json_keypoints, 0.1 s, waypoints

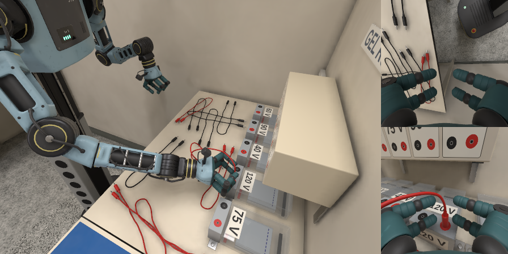R 667 -269 99, 100 0 -10, 0 -100 2, 25, tips 19 -21 109, 19 21 109, -19 21 109, -19 -21 109. L 331 164 132, 22 -10 -97, -84 48 -24, 24, tips 19 20 109, 19 -20 109, -19 -20 109, -19 21 109. Base. Camera 551 -643 580, -7 78 -63, 100 7 -2
{"right": {"points": [547.5, -269.5, 110.6, 666.8, -246.4, 98.6, 667.0, -291.8, 99.4], "thumb": [18.6, -20.7, 109.2], "index": [18.6, 20.9, 108.9], "middle": [-18.6, 20.8, 108.9], "ring": [-18.6, -20.8, 108.9]}, "left": {"points": [305.2, 176.6, 248.2, 312.7, 174.9, 126.5, 349.7, 153.9, 137.0], "thumb": [18.6, 20.3, 109.0], "index": [18.6, -19.8, 109.2], "middle": [-18.6, -20.5, 109.2], "ring": [-18.6, 20.5, 109.2]}, "base": [0.0, 0.0, 0.000]}

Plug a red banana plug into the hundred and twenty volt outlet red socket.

{"right": {"points": [545.3, -269.3, 110.4, 664.7, -246.5, 98.5, 664.9, -291.4, 99.2], "thumb": [18.6, -20.3, 109.2], "index": [18.6, 20.2, 108.9], "middle": [-18.6, 20.3, 108.8], "ring": [-18.6, -21.9, 109.5]}, "left": {"points": [306.4, 175.7, 247.8, 313.9, 175.3, 126.1, 350.6, 153.7, 136.3], "thumb": [18.6, 20.4, 109.0], "index": [18.6, -19.8, 109.3], "middle": [-18.6, -20.5, 109.3], "ring": [-18.6, 20.5, 109.3]}, "base": [-0.1, 0.0, 0.000]}
